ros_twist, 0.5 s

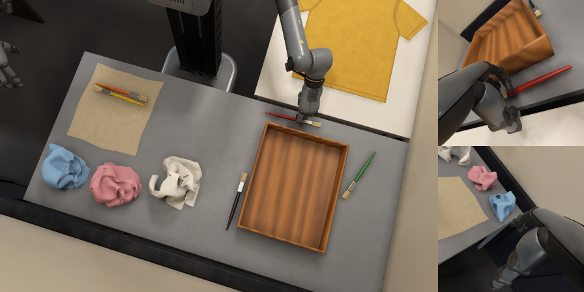R 407 -409 201, 0 0 -100, 91 42 0, 96, tips 17 -13 122, 29 106 123, 6 107 125, -18 107 121. L 209 518 27, 0 0 -100, -96 -28 0, 17, tips 17 -23 108, 26 -69 109, 6 -44 75, -13 -40 67. Base. Camera 647 347 1165, -19 -6 -98, -30 95 0

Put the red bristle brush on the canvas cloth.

right_twist: {linear: {x: 0.000, y: 0.000, z: 0.000}, angular: {x: 0.00, y: 0.00, z: 0.00}}
right_gripper: {position: 0.096}
right_thumb: {thumb_x: 0.000, thumb_y: 0.000, thumb_z: 0.000}
right_index: {index_x: 0.000, index_y: 0.000, index_z: 0.000}
right_middle: {middle_x: 0.000, middle_y: 0.000, middle_z: 0.000}
right_ring: {ring_x: 0.000, ring_y: 0.000, ring_z: 0.000}
left_twist: {linear: {x: 0.015, y: 0.005, z: -0.003}, angular: {x: 0.00, y: 0.00, z: 0.00}}
left_gripper: {position: 0.012}
left_thumb: {thumb_x: 0.002, thumb_y: -0.007, thumb_z: -0.002}
left_index: {index_x: 0.001, index_y: 0.009, index_z: -0.004}
left_middle: {middle_x: 0.000, middle_y: 0.000, middle_z: -0.004}
left_ring: {ring_x: 0.000, ring_y: -0.001, ring_z: -0.003}
cmd_vel: {linear: {x: 0.000, y: 0.000}, angular: {z: 0.000}}
